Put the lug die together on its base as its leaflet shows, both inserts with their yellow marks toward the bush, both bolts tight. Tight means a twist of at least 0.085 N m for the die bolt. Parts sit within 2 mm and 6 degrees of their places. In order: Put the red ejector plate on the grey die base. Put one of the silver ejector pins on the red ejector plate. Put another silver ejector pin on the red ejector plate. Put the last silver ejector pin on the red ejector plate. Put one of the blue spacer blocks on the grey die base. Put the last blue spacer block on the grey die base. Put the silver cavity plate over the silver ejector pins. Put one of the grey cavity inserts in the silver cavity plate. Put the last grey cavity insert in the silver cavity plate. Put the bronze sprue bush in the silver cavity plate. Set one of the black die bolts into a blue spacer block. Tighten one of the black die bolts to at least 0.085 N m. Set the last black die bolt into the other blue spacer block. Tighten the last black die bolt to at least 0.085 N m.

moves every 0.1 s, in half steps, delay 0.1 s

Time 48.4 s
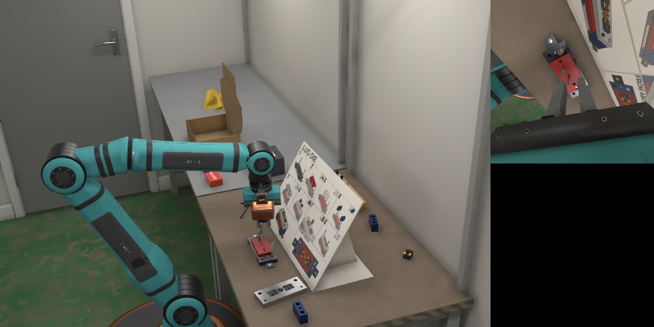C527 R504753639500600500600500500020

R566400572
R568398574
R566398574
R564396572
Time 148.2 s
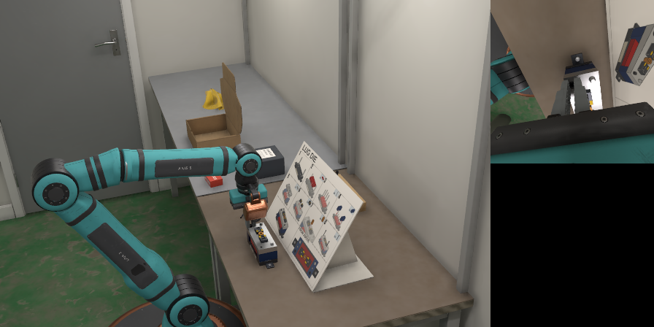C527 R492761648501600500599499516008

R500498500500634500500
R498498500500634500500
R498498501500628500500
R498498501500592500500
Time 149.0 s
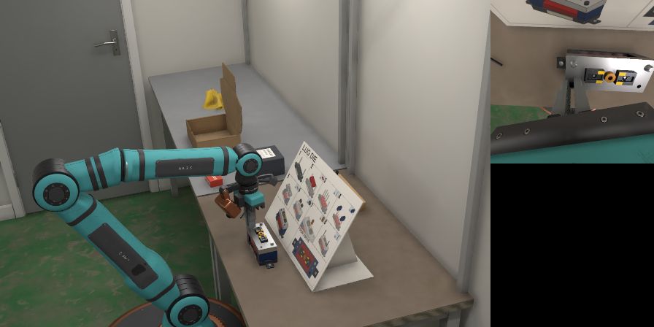C527 R492761648500600500552499414008

hold
R499498502502498501510
R499498502502498501506
hold
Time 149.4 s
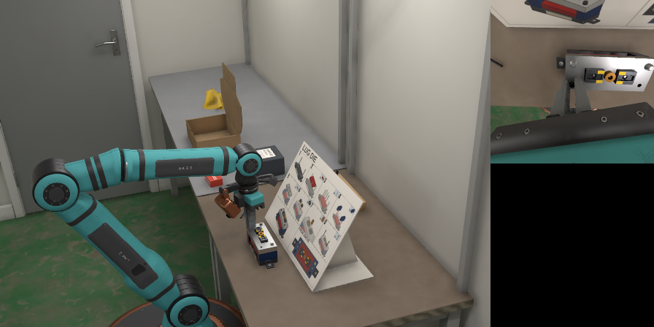C527 R492761648500600500551500414018

R500500500
R500496500500492500500
R501488498500478500500
R501486498498448499500
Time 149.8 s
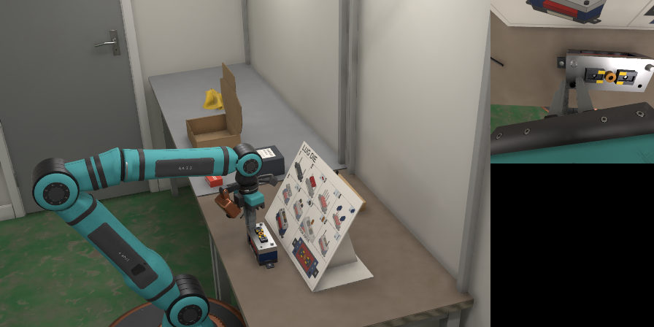C527 R492761648500600500552500415014

R500488500498410499500
R500494500500380500500
R500496500500364500500
R500498500500360500500
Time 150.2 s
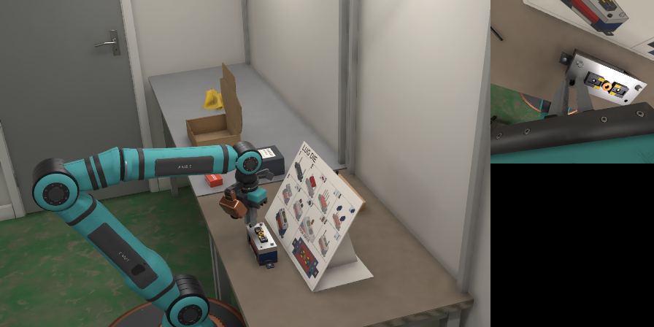C527 R492759648500600500583500444014

R501498502500358500500
R500500502500356500500
R500500502500356500500
R498500500500356500500
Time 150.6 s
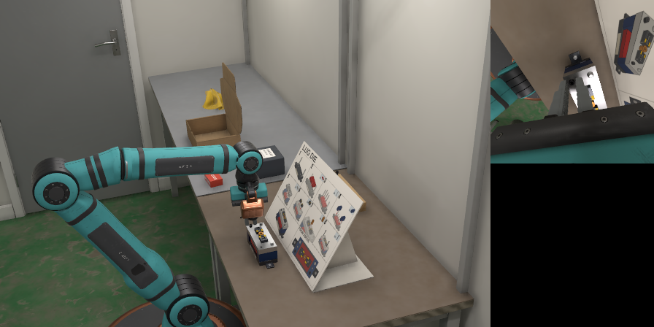C527 R493759648500600500598500522014

R498498499501356498500
R500498500501356498500
R500498500502356499500
R500500500500356500500
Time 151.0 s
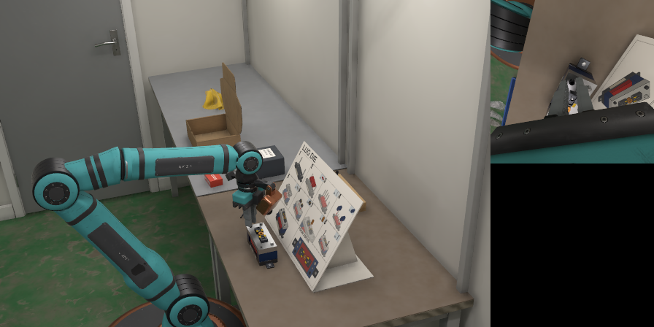C527 R492759648500600500549500587014

R500500500500358500500
R500500500500358500500
R500498502500356500500
R499498502500356500500
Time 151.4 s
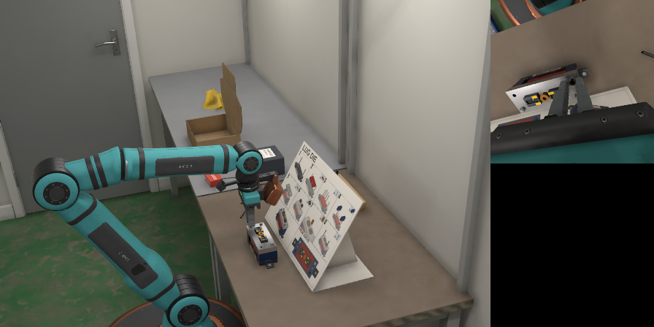C527 R493759648500600500469500595014

R500498500500356500500
R500498500500356500500
R500500500500356500500
R500500500500356500500
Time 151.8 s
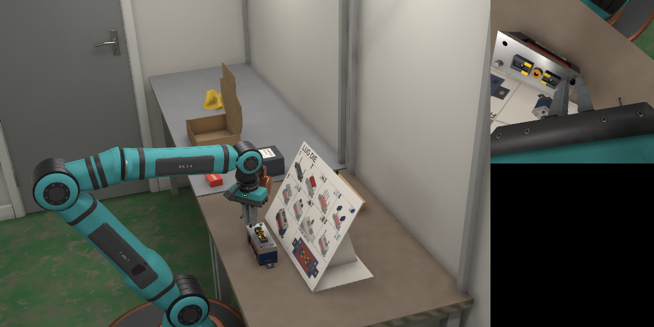C527 R492759648500600500409500541014

R500500500500358502500
R500498500500358502500
R500498500500356500500
R500504500500372500500
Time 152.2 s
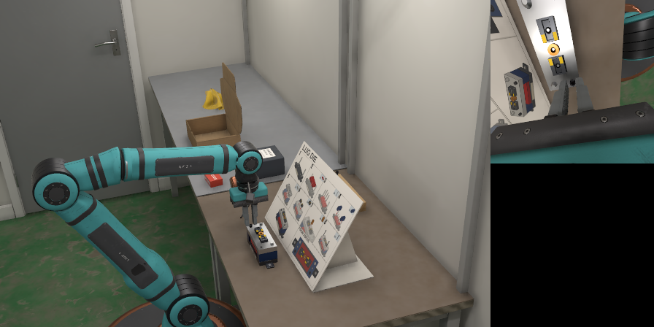C527 R493759648500600500408500461014

R499512502500404500500
R499516501500440500500
R498510501500470500500
R500504500
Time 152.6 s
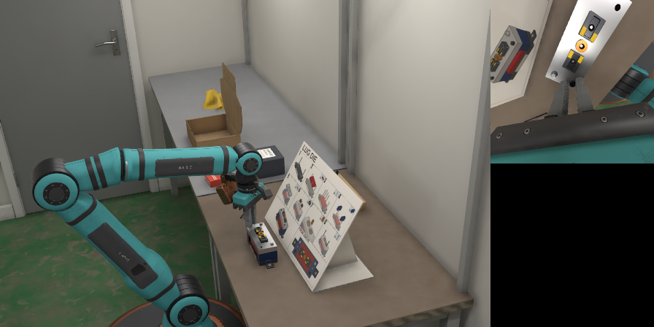C527 R492760648500600500447500415014

hold
R500500500
hold
R500500500500500500486
hold
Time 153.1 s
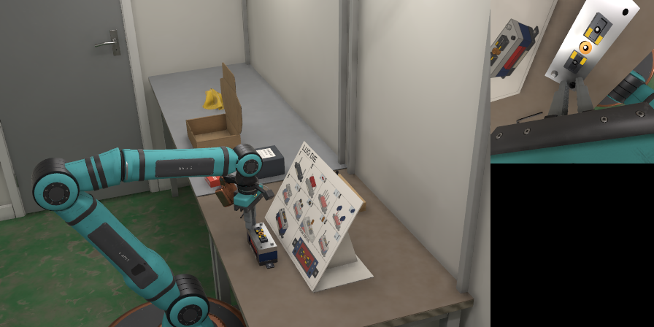C527 R492761648500600500452500412014

hold
hold
R500498500500508500500
R500498500500544500500
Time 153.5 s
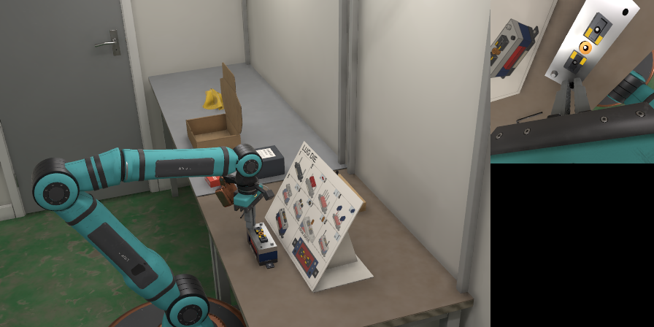C527 R492761648500600500452500412008

R500498500500588500500
R500498500500620500500
R500498500500634500500
R499498502500638500500
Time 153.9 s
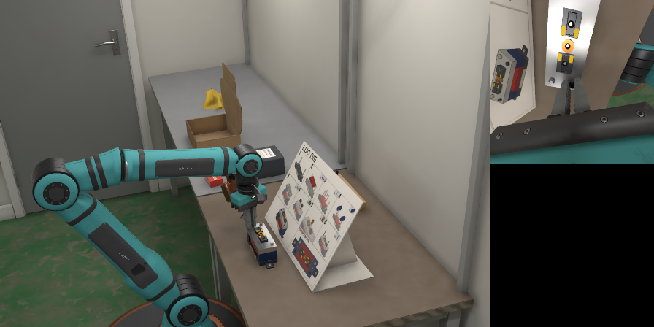C527 R492761648500600500416500446008

R499498502500638500500
R499498502500638500500
R500498502500640500500
R500498502500640500500
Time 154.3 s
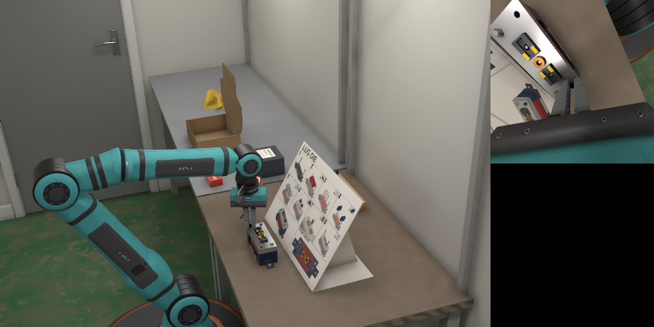C527 R492761648500600500402500522008

R501498502500640500500
R501498502500640500500
R501498501501640499500
R502498501501640498500
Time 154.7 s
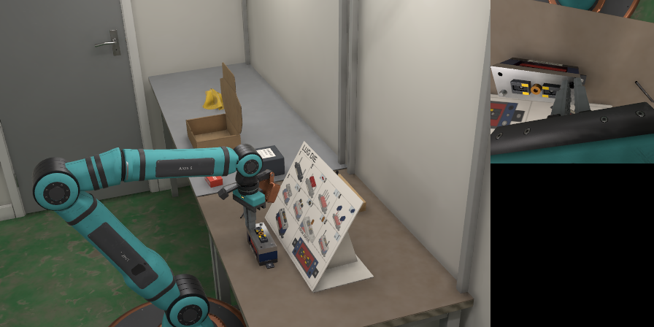C527 R492761648499600500449500586008

R502498501499638497500
R502498500498638500500
R502498500498638500500
R502498500500640500500
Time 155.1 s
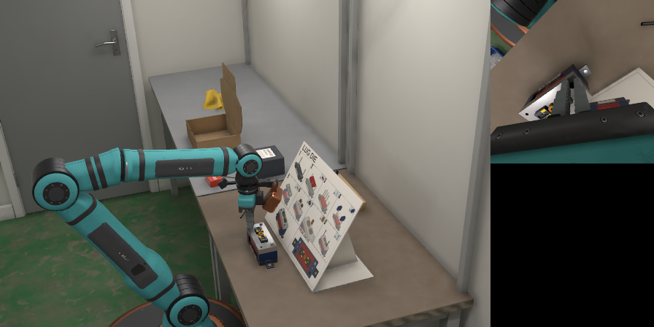C527 R492761648500600500526500597008

R502498499500640500500
R502498499499640498500
R501498499497640500500
R501498498497640501500
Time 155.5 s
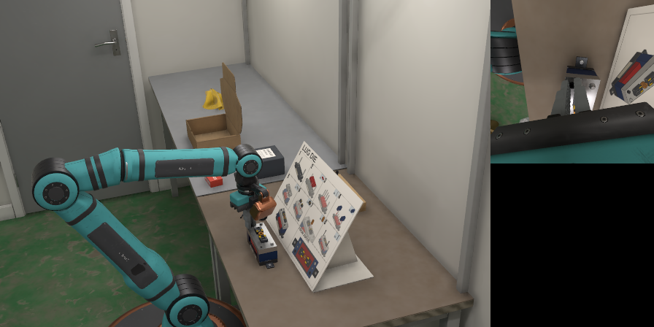C527 R492761648500600501588500548008

R500498500500640500500
R500498500500638500500
R500498500500638500500
R500498500500640500500
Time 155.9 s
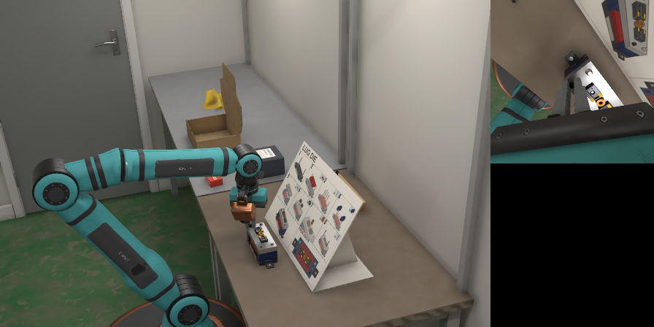C527 R492761648500600500595500470008

R500498500500632500500
R500498500500596500500
hold
hold
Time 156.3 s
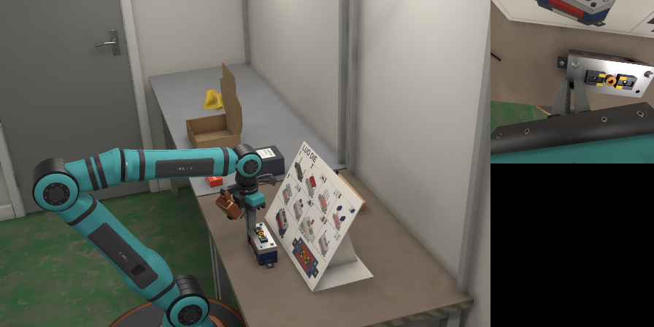C527 R492761648500600500555500417008

hold
hold
hold
R500498500500500500510
R500498500500500500506
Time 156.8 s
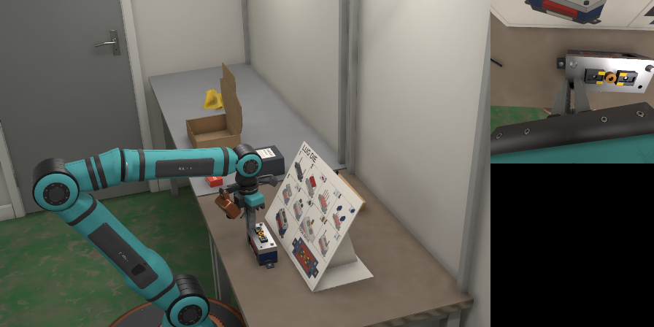C527 R492761648500600500552500414008

R500498500
hold
R500494500499492502500
R500486500499478502500
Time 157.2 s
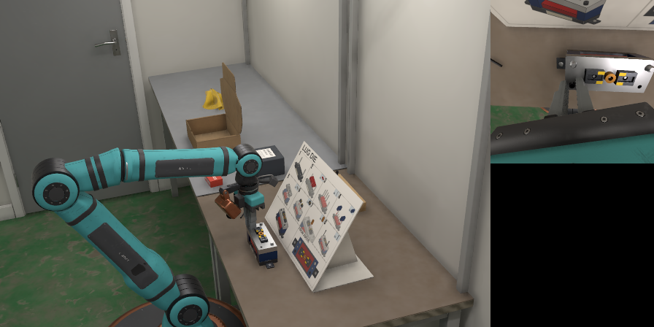C527 R492761648500600500552500414014

R500482500500450500500
R500486500500412500500
R499492502500382500500
R499498501500364500500
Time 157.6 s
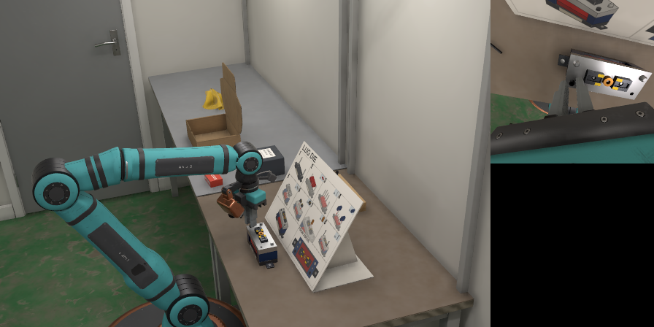C527 R492759648500600500571500430014

R498500501500358500500
R500500500500356500500
R500498500500356500500
R500498500500356500500
